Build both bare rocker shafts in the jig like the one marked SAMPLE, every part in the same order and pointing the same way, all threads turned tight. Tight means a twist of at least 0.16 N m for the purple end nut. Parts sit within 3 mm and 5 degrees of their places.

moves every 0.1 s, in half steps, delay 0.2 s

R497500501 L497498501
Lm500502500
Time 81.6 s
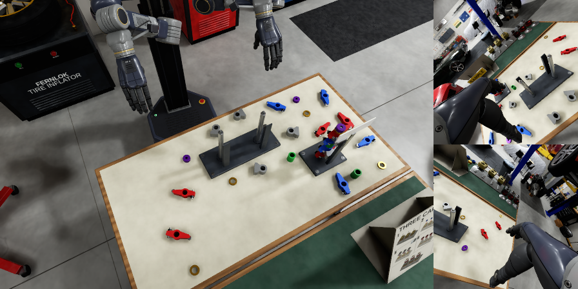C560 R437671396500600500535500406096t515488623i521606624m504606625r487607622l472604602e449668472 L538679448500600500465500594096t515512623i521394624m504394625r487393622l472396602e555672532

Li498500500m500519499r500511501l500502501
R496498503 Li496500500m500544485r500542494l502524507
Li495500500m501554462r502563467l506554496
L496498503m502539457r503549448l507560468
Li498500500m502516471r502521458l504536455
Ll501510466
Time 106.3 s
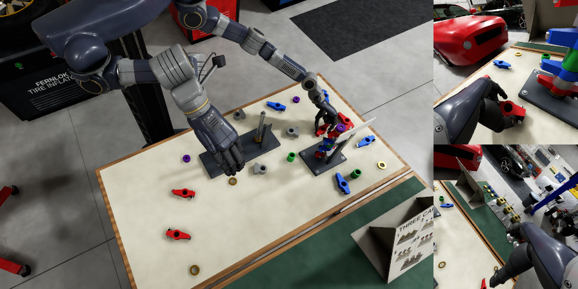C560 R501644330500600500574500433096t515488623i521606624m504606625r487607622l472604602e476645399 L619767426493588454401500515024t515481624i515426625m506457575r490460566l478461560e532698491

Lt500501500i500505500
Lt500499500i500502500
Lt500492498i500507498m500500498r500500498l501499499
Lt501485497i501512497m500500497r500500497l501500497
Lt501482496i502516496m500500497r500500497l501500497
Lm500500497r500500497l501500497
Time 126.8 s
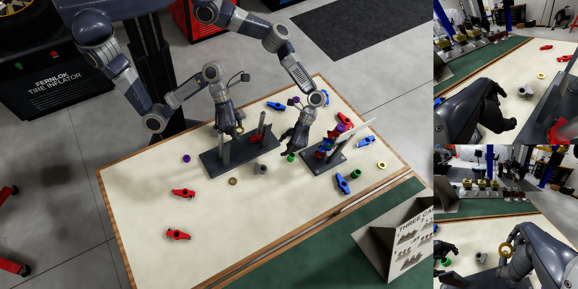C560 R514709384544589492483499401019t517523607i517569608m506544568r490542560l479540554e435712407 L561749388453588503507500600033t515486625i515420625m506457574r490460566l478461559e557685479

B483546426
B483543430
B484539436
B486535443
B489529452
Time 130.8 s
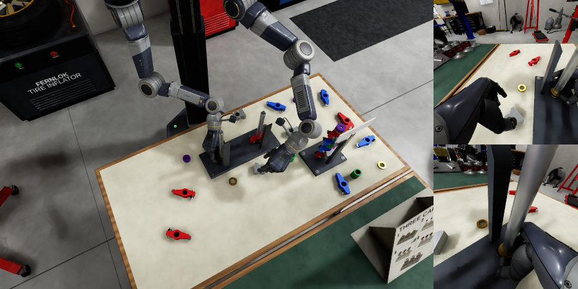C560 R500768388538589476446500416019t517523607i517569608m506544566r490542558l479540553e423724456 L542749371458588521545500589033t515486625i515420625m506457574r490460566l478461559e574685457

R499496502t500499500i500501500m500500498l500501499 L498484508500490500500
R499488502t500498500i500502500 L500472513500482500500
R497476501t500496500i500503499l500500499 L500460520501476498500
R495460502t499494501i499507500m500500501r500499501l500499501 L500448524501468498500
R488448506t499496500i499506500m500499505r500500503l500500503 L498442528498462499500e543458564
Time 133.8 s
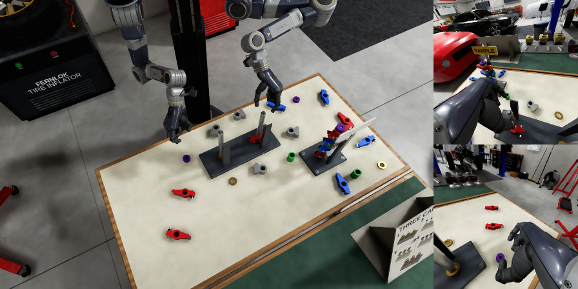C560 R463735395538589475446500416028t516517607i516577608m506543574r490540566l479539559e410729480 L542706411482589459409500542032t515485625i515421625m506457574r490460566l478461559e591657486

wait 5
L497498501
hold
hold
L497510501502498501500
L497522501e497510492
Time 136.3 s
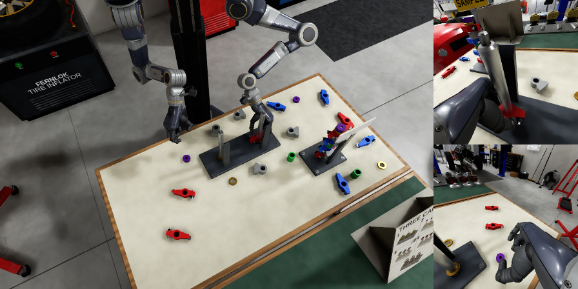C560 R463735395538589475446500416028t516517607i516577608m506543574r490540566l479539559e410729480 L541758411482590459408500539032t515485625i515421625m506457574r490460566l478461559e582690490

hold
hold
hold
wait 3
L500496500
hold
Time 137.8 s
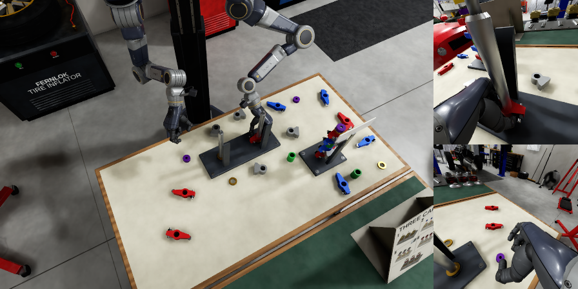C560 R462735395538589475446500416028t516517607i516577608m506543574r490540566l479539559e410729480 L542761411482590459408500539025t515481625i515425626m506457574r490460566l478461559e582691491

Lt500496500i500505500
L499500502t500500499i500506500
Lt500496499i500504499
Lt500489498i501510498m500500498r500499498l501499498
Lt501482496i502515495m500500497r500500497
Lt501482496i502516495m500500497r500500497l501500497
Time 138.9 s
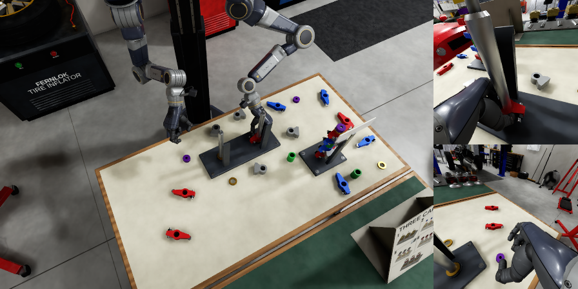C560 R462735395538589475446500416028t516517607i516577608m506543574r490540566l479539559e410729480 L542761411481589459409500542018t515477624i515431625m506456569r490460561l479460555e582690491

Lm500500497r500499498l500499498
Lm500499498
R497498501 Lt500494499i501506499
R491500496500504500500 L499498502t500498500i500502500m500500501
R484500488502510501500 L499496502t500501500i500499500r500501501l500500501
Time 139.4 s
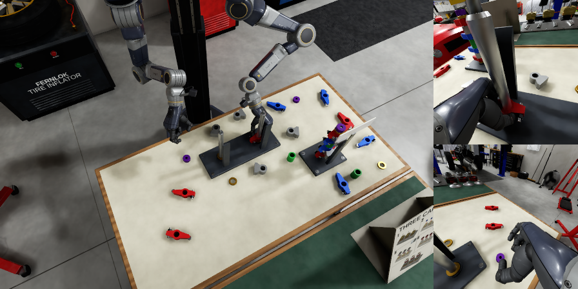C560 R462735395538589475446500416028t516517607i516577608m506543574r490540566l479539559e410729480 L542761411481589460410500543019t515477625i515431625m506456564r490459558l478459552e582690491

R471504477503520504500 L499488502t500502500i500498500
R456506466503530504500 L499478502t500503500i500497500
R440508454505538504500 L499466502501500498500t500504500i500496500
R427508443505546504500 L500454504t500507500i500492500m500501504r500500503l501501502
R417510436505550504500 L504440511503500499500m500500506r500500504l501502503e515466501
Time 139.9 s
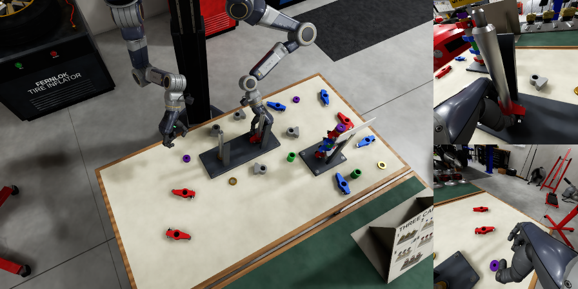C560 R453737386530591470429500430028t516517607i516577608m506543574r490540566l479539559e411728472 L542756411481590460410500543024t515481625i515427626m506456566r491460559l478459553e583688492

R411512436505550504500 L512424517506498496500m500500506r500500503l501502503e521456503
R406512436504546502500 L517408526509496495500m500500504r500500502l500501502e523446508
R404512437502540501500 L521396530511498496500m500500503r500500502l500500502e522436515
R398514440500534500500 L520394518509506495500e523426517
R394514443498528499500 L514400502506516496500r500500502l500500502e519420520
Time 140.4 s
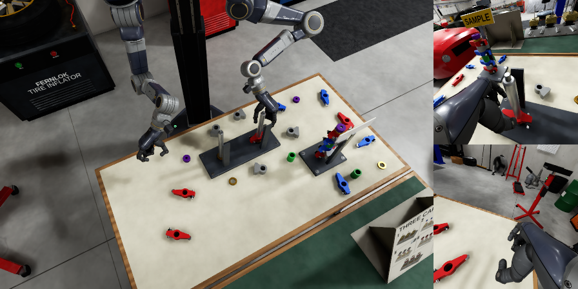C560 R431740370514593465407500464028t516517607i516577608m506543574r490540566l479539559e412726460 L545737416484592464409500541033t515486625i515421626m506457573r491460563l479462557e587679493

R392514447494522499500 L507414486503526499500e513420524
R391514450494518499500 L501426474502534501500
R386514455494514499500 L496434463499542502500r499499501l500499501
R385512459491508500500 L492438452496548503500
R384514465491504500500 L490448447496550503500e499446506
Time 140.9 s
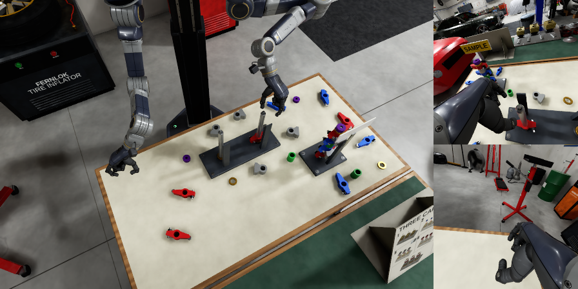C560 R399744353506591460401501487028t516517607i516577608m506543574r490540566l479539559e407722450 L548712412477594473423499564033t515486625i515421626m506457574r490460565l479461559e592655500

R381512470493502501500 L491458445496548505500e497454492
R380512474496500500500 L491472445497546505500
R381510477496498500500 L493486446497546505500
R383510480496496500500 L493502450496542503500
R389508483497494501500 L495520455496536503500
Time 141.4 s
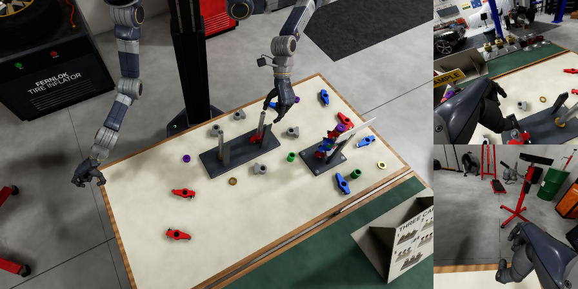C560 R366748343506589455401501489028t516517607i516577608m506543574r490540566l479539559e399719447 L545702397464592485459499591033t515486625i515421626m506457574r490460566l478461560e591644498

R406506484 L494542457498532504500
R426504489497496501500 L496560456498532504500e498560448
R451502492 L496576458499532502500
R470500497 L498584462499530502500
R489500499 L498588466499530502500
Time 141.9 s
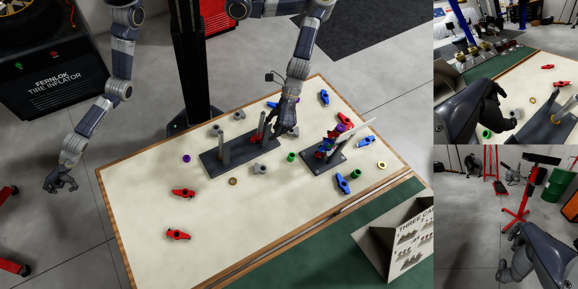C560 R343750339507588454401501486028t516517607i516577608m506543574r490540566l479539559e391714442 L544715384458591496490499599033t515486625i515421626m506457574r490460566l478461560e591658485

L500588471499532502500
L500586476499534502500e468572451
L500582480499534502500
L501576485500532500500
L499572488500530500500
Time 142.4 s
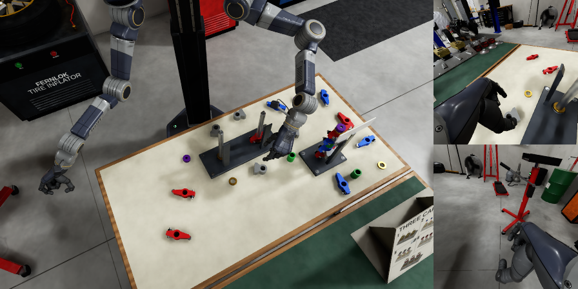C560 R342750339507588453401500486028t516517607i516577608m506543574r490540566l479539559e391714441 L544739376456589510520499598033t515486625i515421626m506457574r490460566l478461560e583681473

L500564491499526502500
L501558494499520502500
L503548495498516499500
L502540496498512499500
L500530500500508500500
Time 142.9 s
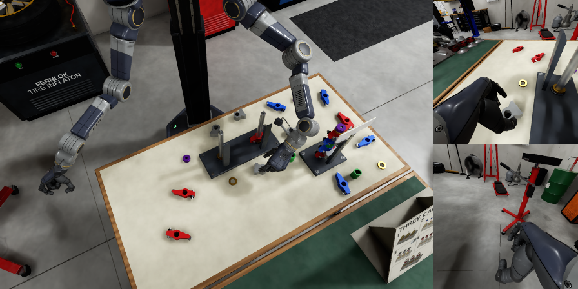C560 R342750338507588453401500486028t516517607i516577608m506543574r490540566l479539559e391714441 L544756374458588520542500591033t515486625i515421626m506457574r490460566l478461560e573690460

L500520500
hold
hold
hold
hold
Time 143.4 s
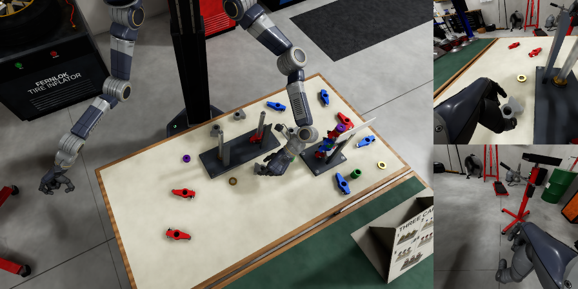C560 R342750339507588453401500486028t516517607i516577608m506543574r490540566l479539559e391714441 L544761373458588521545499589033t515486625i515421626m506457574r490460566l478461560e570692457

hold
R501498503 L501500503
Le501494494
hold
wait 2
L500512504t500495500i500505500
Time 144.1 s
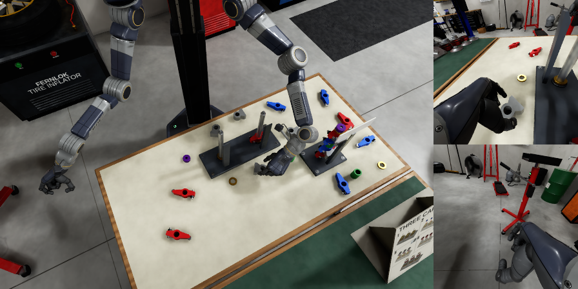C560 R342750339507588453401500486028t516517607i516577608m506543574r490540566l479539559e391714441 L544761373458588521545499589033t515486625i515421626m506457574r490460566l478461560e570691457

L502524505
L500528504t500495500i500505500
L498524504t500495500i500506500
L498512504t500495500i500506500
L501502503t500495500i500506500
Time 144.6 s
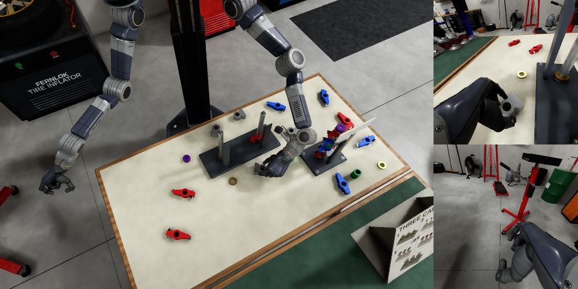C560 R342750339507588453401500486028t516517607i516577608m506543574r490540566l479539559e391714441 L544766374458588522545499589025t515481625i515426626m506457574r490460566l478461560e568693456

Lt500499500i500502500
Lt500491498i501510498m500500499r500500499l500500499
Lt501482495i502518495m500500497r500500497l501500497
Lt501476493i503524492
Lm500500497r500500497l501500497
Lt502476493m500500497r500500497
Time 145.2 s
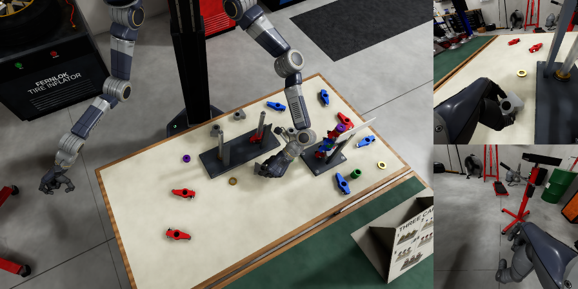C560 R342750339507588453401500486028t516517607i516577608m506543574r490540566l479539559e391714441 L544768374458588521545499589018t515477624i515431625m507456572r490460564l479461558e567694455

Li504523493m500500497l501500498
L499496502m500500497r500500497l500500498
L499488502
L499476502m500500497r500499497l500500498
L499466502
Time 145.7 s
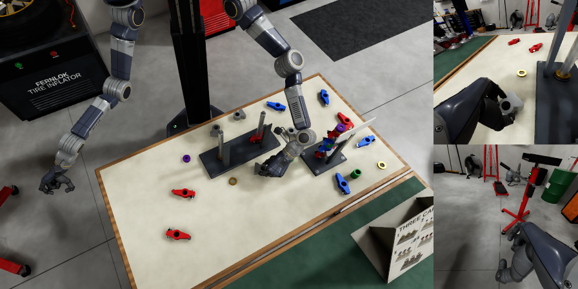C560 R342750339507588453401500486028t516517607i516577608m506543574r490540566l479539559e391714441 L544767374458588521545499589018t515476624i515431625m507456567r490460560l479460555e567694455

L498462504499498502500m500500497r500499498l500499498
L490460502499494502500
L485462499500490500500e519484516
L479462499500488500500m500499499r500499499l500499499e521482517
L472458498499484502500
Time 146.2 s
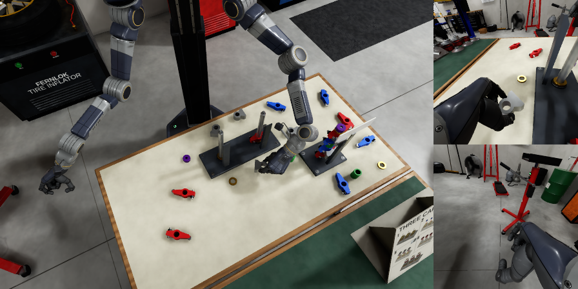C560 R342750339507588453401500486028t516517607i516577608m506543574r490540566l479539559e391714441 L543758374457588520542500591018t515476624i515431625m507456564r490459557l478460552e573691460

L464454496501480503500
L461450495501476503500r500499499
L458448496499476502500
L458448496499474502500e521460501
L459452494501474503500
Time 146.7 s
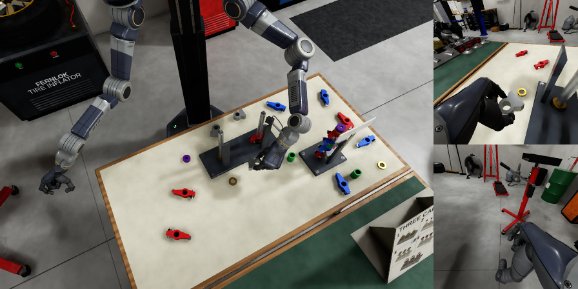C560 R342750339507588453401500486028t516517607i516577608m506543574r490540566l479539559e391714441 L534747372454588512525500597018t515476624i515431625m507455563r490458556l478459551e579686466

L459456494501476503500
L461462493501478503500
L465464494502478501500
L467468495500478500500
L469470494499480502500
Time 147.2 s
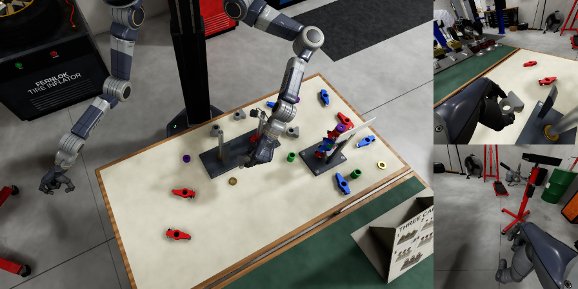C560 R342750339507588453401500486028t516517607i516577608m506543574r490540566l479539559e391714441 L523735369451587502503500600018t515476624i515431625m507455563r490457556l478459551e583671463

L470472497500482504500e494458475
L472474498501482503500e491470476
L472472498500482500500e490488480
L470472497499482502500e490504484
L470474497499482502500
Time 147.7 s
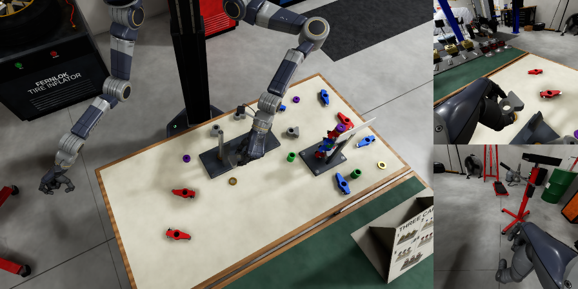C560 R342750339507588453401500486028t516517607i516577608m506543574r490540566l479539559e391714441 L515728367451587493485500599018t515476624i515431625m507455563r490457556l478459551e582662457

L470476499501482503500
L466470502499478502500
L459466503499474502500
L447458504499468502500e464510454
L437454503499462502500e451504439
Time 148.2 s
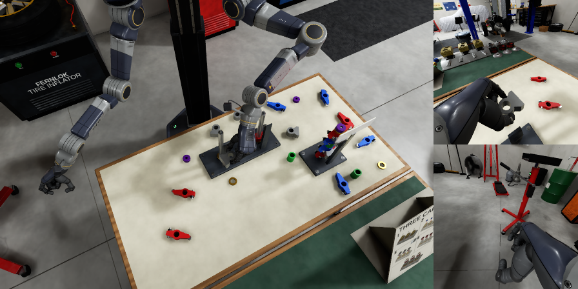C560 R342750339507588453401500486028t516517607i516577608m506543574r490540566l479539559e391714441 L506720366452586483467500594018t515476624i515431625m507455563r490457556l478459551e578666453

L428450503499456502500e433504426
L423450503498452504500e411496416
L426456502499454502500e403486419
L435462502499460502500
L447470504499466502500
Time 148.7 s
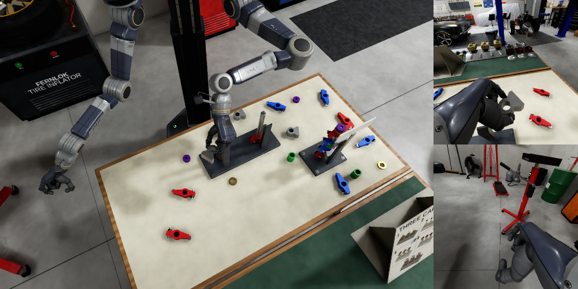C560 R342750339507588453401500486028t516517607i516577608m506543574r490540566l479539559e391714441 L488708365460585465434500575018t515476624i515431625m507455563r490457556l478459551e559666433

L461478504497472501500t503477493
L472486502498482499500
L483492503500488500500
L494496504
hold
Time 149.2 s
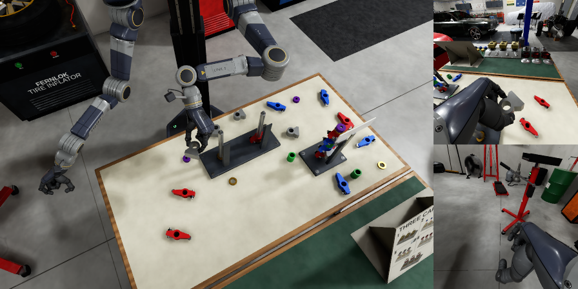C560 R342750339507588453401500486028t516517607i516577608m506543574r490540566l479539559e391714441 L476702364470584455417500555018t516476624i515431625m507455563r490457556l478459551e542664424

hold
hold
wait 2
L504500502
hold
L503498504
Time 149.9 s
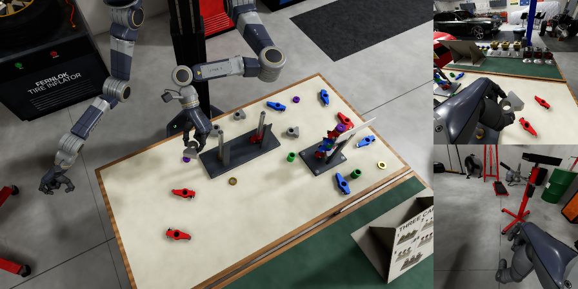C560 R342750339507588453401500486028t516517607i516577608m506543574r490540566l479539559e391714441 L475702365471584455416500554018t516476624i515431625m507455563r490457556l478459551e541665424

hold
B500500501
B499499506
B498497517
B496494529
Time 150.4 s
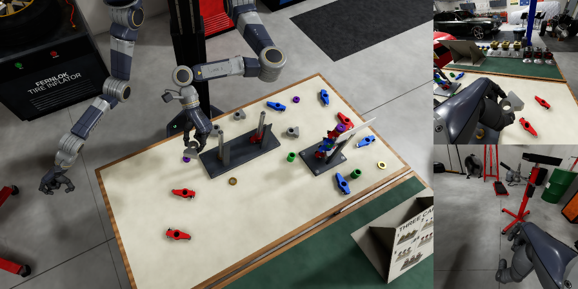C560 R342750338507588453401500485028t516517607i516577608m506543574r490540566l479539559e391714441 L476702365471584455416500554018t516476624i515431625m507455563r490457556l478459551e542665424

B494492541
B493490551
B492489560
B491488566
B490487571
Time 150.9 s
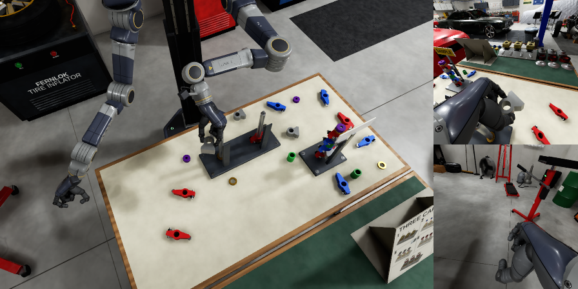C560 R363750325514588455404500471028t516517607i516577608m506543574r490540566l479539559e396714435 L492702370478584451409500541018t516476624i515431625m507455563r490457556l478459551e547665436

B490485575
B490485577
B490486576
B491486573
B491487568
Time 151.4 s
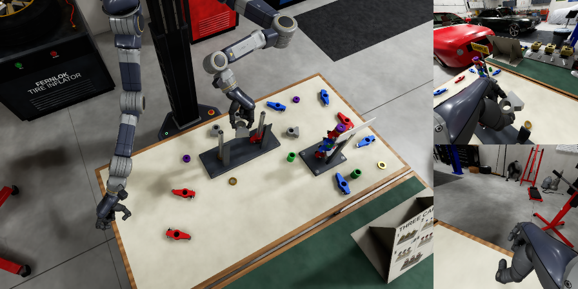C560 R414750308527588461418500443028t516517607i516577608m506543574r490540566l479539559e413714421 L523702390494584447401500511018t516476624i515431625m507455563r490457556l478459551e556665473

B492488561
B493490553
B494492544
B495494533
B497496521
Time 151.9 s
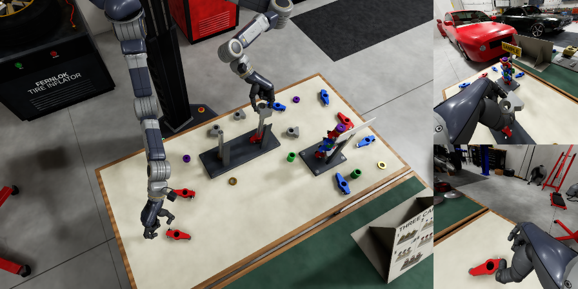C560 R453750305535588468432500427028t516517607i516577608m506543574r490540566l479539559e426714415 L540702409506584446401500489018t516476624i515431625m507455563r490457556l478459551e554665497

hold
hold
hold
hold
hold
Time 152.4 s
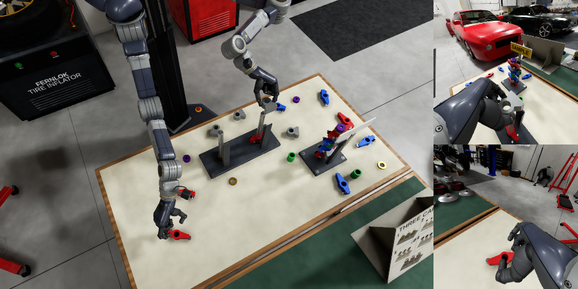C560 R459750305536588470435500424028t516517607i516577608m506543574r490540566l479539559e429714415 L543702413508584447401500486018t516476624i515431625m507455563r490457556l478459551e554665501

L495510497502500501500
L491524491504500500500
L491536491
L495542496
L497538501e495516497
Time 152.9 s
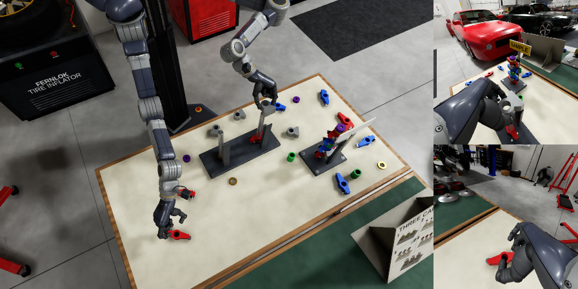C560 R459750305536588470435500424028t516517607i516577608m506543574r490540566l479539559e429714415 L542707411508585449401500486018t516476624i515431625m507455563r490457556l478459551e552667499

L500536504e496510498
L500540504500500500500
L499552502
L499572502
L501588503e487540500
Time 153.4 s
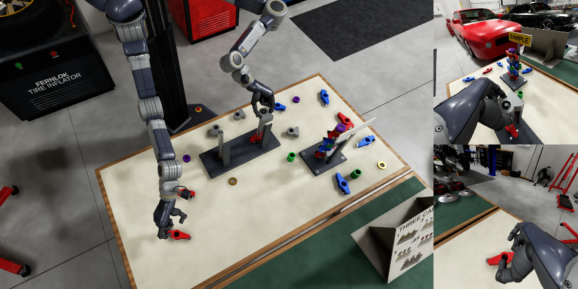C560 R459750305536588470435500424028t516517607i516577608m506543574r490540566l479539559e429714415 L541719411508586449401500485018t516476624i515431625m507455563r490457556l478459551e551673499

L501598503e483540499
L499598502e480544500
L499588502e478542496
L499574502500498500500e478534494
L499554502e483524494
